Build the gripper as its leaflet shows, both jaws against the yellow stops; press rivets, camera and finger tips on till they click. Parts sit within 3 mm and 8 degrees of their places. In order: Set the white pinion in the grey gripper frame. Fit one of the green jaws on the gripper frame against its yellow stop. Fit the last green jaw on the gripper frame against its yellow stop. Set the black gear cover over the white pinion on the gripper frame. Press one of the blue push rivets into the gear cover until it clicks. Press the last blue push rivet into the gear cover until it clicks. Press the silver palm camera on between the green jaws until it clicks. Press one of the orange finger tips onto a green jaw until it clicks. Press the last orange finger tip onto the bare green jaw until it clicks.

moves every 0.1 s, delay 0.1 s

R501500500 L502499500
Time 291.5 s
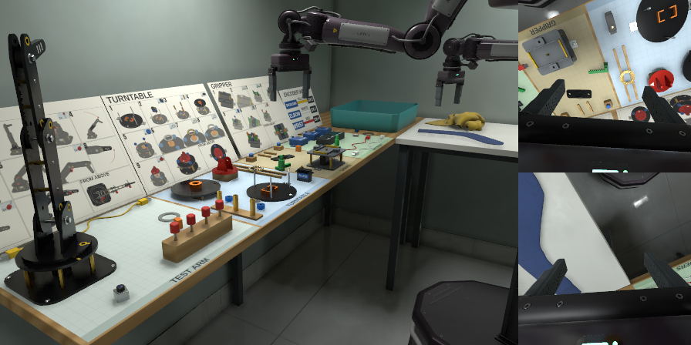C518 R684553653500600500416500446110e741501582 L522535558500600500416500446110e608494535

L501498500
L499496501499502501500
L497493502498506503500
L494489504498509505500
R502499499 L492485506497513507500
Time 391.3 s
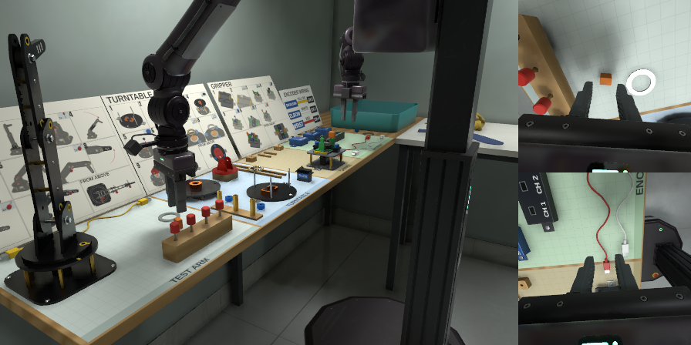C518 R581563623500600500584500445029e643458643 L453583457500600500440500580033e498461428

L501519501
L501517500
L501512500
L501506500
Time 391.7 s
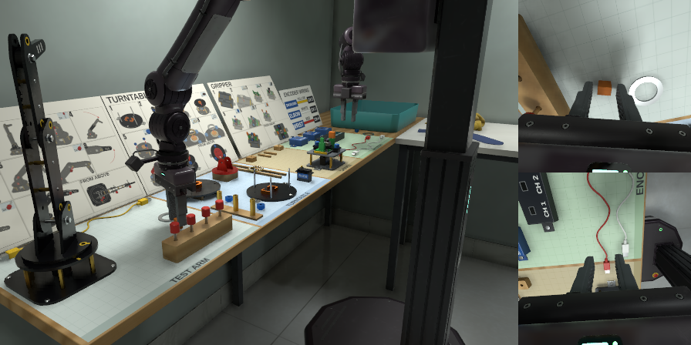C518 R581563623500600500584500445029e643458643 L453591457500600500440500580033e495463432

hold
hold
L501498500500500500467
hold
hold
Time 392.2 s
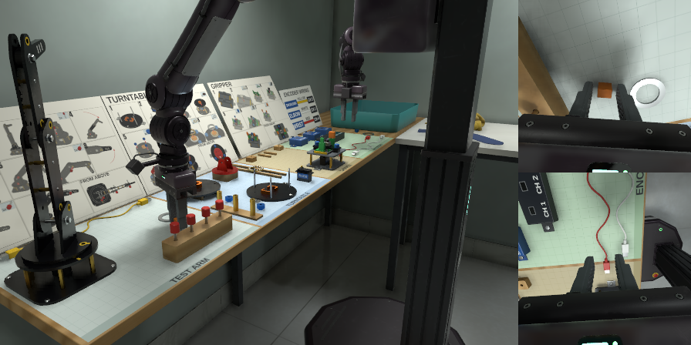C518 R581563623500600500584500445029e643458643 L453591457500600500440500580033e495464432

hold
hold
hold
L501498500
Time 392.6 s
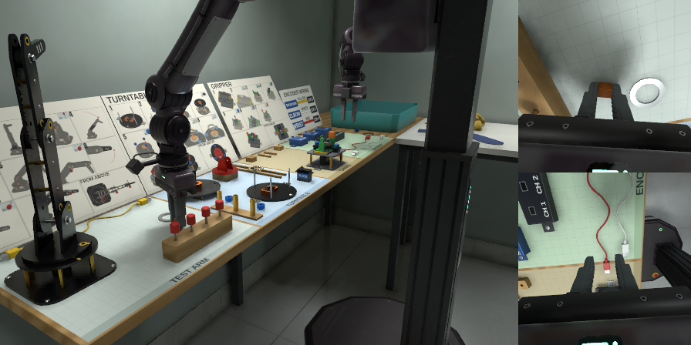C518 R581563623500600500584500445029e643458643 L453591457500600500440500580019e495464432

L501490500
L501480500
L503468502
L506459506
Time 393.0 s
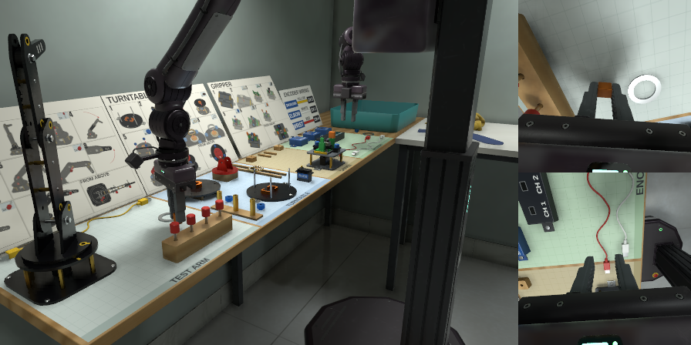C518 R580563623500600500584500445029e643458643 L453585457500600500440500580019e499461427

L515461515500498500500
L523469525
L529480533499497500500
R501500501 L533490538500496499500
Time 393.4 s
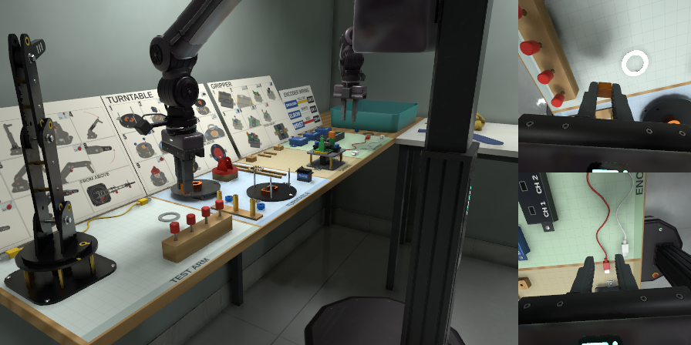C518 R581563623500600500584500445029e643458643 L460569465499600500438499578019e504458422

L534495539500497499500
L534497539500497500500
L535497539500496500500
L535497539500496500500e481502520
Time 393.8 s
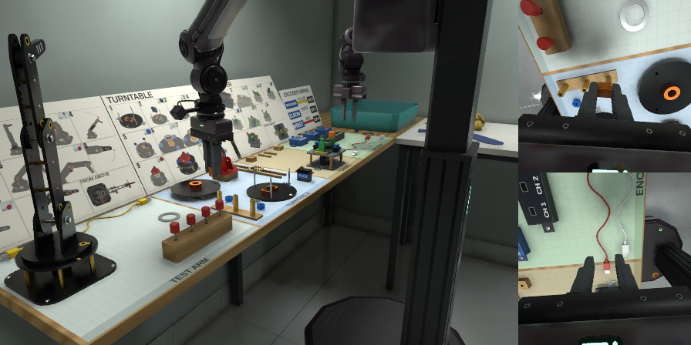C518 R581563623500600500584500445029e643458643 L475567483500600500434500575019e500459426

L535497539500497500500e478501525
L534496539501497500500e478502529
L534497539501497499500e478505532
L534497539500497499500e477508539
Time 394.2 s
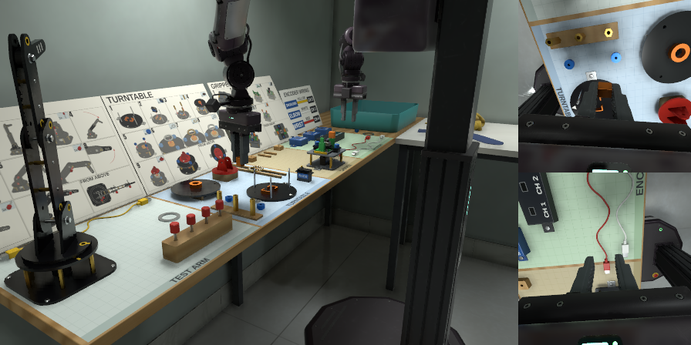C518 R581563623500600500584500445029e643458643 L490566501499600500430499571019e490460438

L535497539500496500500e478509545
L534497539500496500500e480509548
L534497538500496500500e484510552
L534496538500497500500e488510555
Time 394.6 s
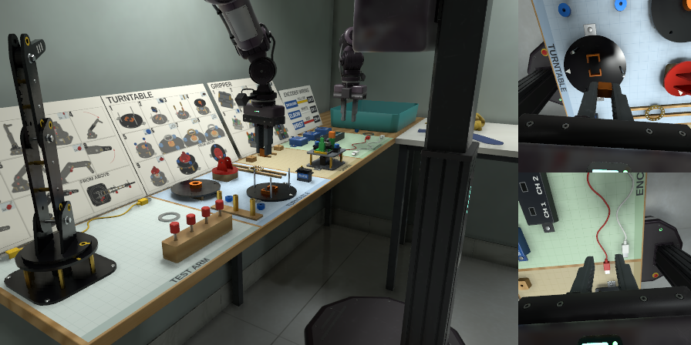C518 R581563623500600500584500445029e643458643 L505565519500600500426500567019e481464460

L534496539501497500500e493510556
L534497538500496500500e498512557
L534497538500496500500e502504561
L535497539501496499500e507494563
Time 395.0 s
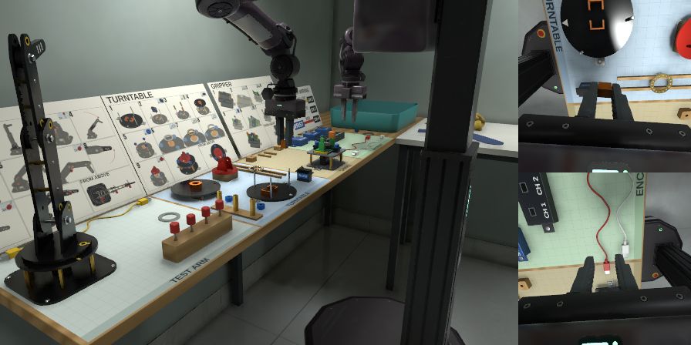C518 R581563623500600500584500445029e643458643 L520564537500600500422500563019e479468486

L534497539501497500500e512491562
L533497537500497500500e517494557
L534496537500496500500e521494553
L533496537501496500500e525494549
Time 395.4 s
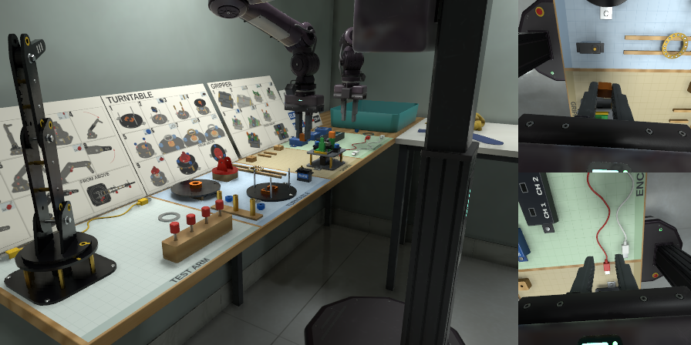C518 R581563623500600500584500445029e643458643 L535562555500600500419500559019e487465512

L531497536501497500500e526498542
L528498532500498500500
L519504520500498500500
L509508509
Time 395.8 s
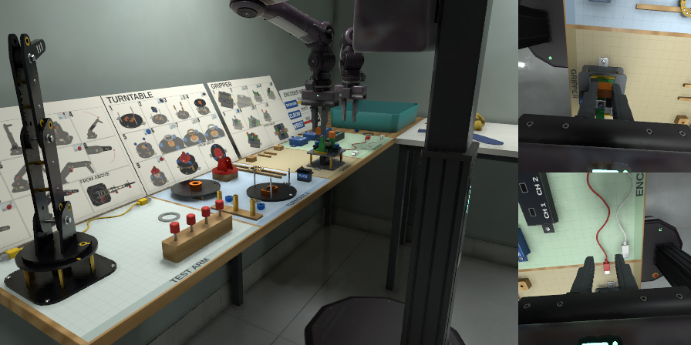C518 R581563624500600500584500445029e643458643 L549562571500600500416500555019e497466528

L503506501
hold
hold
hold
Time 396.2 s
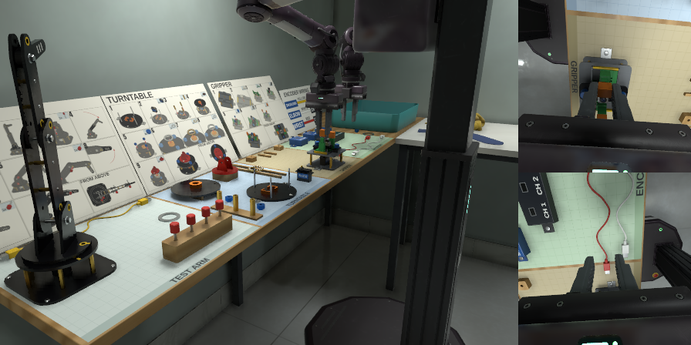C518 R581563623500600500584500445029e643458643 L550564572500600500416500554019e498467528

hold
hold
L499500498
hold
